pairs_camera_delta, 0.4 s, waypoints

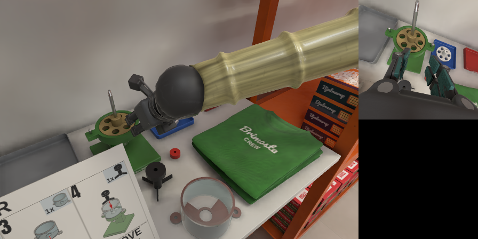R -90 4 582, -41 21 89, 80 -40 46, 48. Base. Camera 558, -2 -78 -63

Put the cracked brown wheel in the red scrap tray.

position x=-75 y=-47 z=+19 rotation rx=+0.0 ry=-6.5 rz=-4.6 grip=+3 | base forward=+0 left=+0 turn_left=+0.0
